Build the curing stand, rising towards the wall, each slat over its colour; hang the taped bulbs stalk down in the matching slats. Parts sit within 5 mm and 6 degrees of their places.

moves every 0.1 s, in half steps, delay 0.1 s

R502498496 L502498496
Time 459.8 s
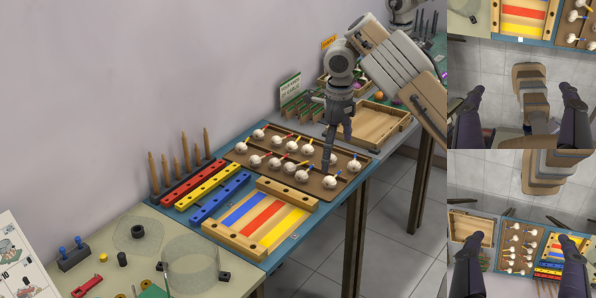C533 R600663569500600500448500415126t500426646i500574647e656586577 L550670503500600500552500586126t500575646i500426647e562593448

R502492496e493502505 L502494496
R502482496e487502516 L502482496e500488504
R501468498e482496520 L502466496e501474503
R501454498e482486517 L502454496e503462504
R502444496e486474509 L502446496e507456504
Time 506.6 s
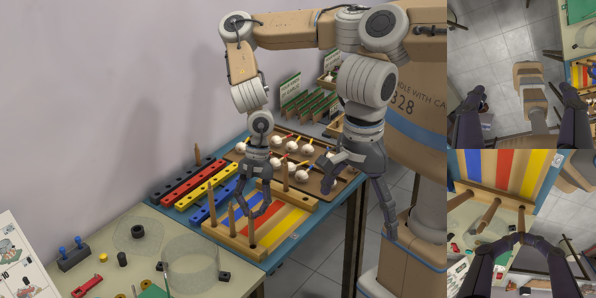C533 R497713502485594469589500455003t500490645i500510646e498619571 L541642417500600500444500583126t500575646i500426647e596565405

R504510505
R503514504498500499500
R504524502
R504530502
R504530502
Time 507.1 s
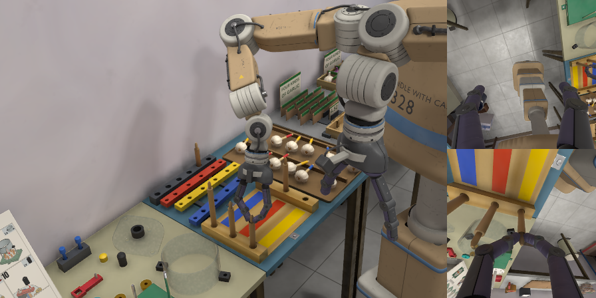C533 R497717503487594467589497455003t500490645i500510646e499622572 L541642417500600500444500583126t500575646i500426647e596565405

R503534504
R502534505
R502532505
R503524504
hold
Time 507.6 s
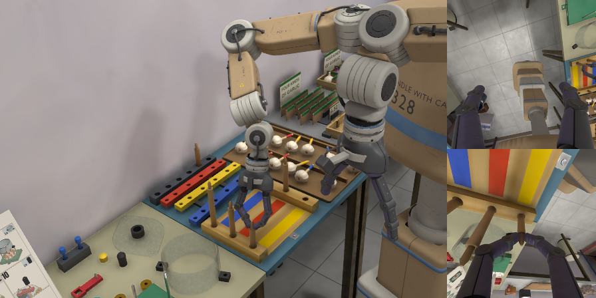C533 R497723503487593467589497455003t500490645i500510645e499625572 L541642417500600500444500583126t500575646i500426647e596565405

hold
hold
R503504504t500509497i500487495
R504492502t500503499i500495499
R504478500t500499500i500501500e495482493
R504462500t500497500i500503500
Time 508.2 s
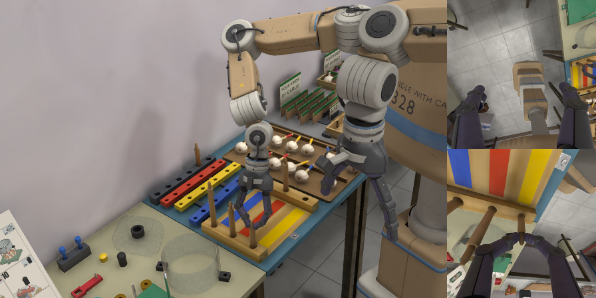C533 R497723503487594467589497455004t500490645i500510646e499625572 L541642416500600500444500583126t500575646i500426647e596566406

R507450517500502500500t500495500i500504499
R508448540500506500500t500493500i500506500
R496456575499514502500i500506501
R484464605498522504500t500496501
R475476618498526504500i500503501
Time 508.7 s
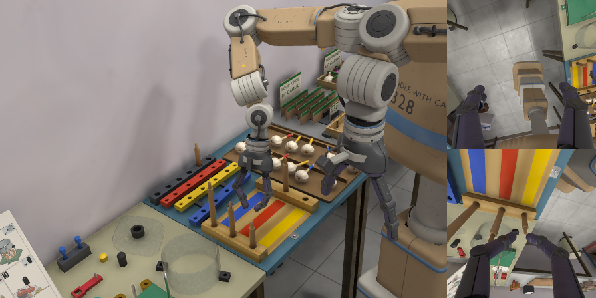C533 R497711512484593468587498450017t500482645i500516646e504618583 L541642416500600500444500583126t500575646i500426647e596565405

R469484622500526504500
R466490622499526506500
R463492623499528506500
R461496620498528504500e582496551
R459500623498528504500e572500539
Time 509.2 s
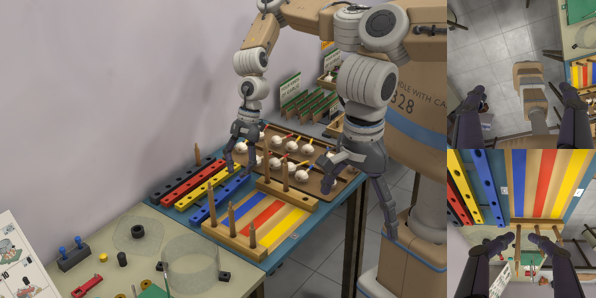C533 R488708545473592471572500431022t500480646i500519647e528615609 L541642417500600500444500583126t500575646i500426647e596565405

R456502619497528505500e557500526
R455506621499526506500e539498516
R452510615500526504500e521502507
R447514615500528504500
R447520603499526506500
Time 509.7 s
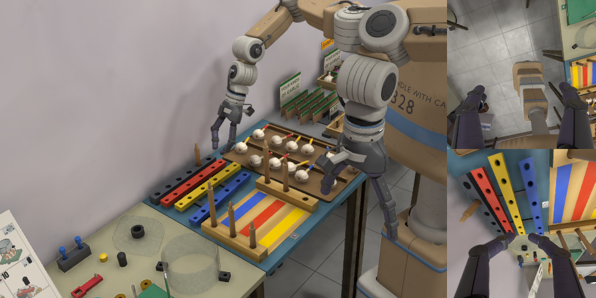C533 R475710579463590477552500415022t500480646i500519647e542615616 L541642417500600500444500583126t500575646i500426647e596565405

R447526594499524506500
R450530573500522504500
R456532549501516503500
R465528522501510503500
R478522504
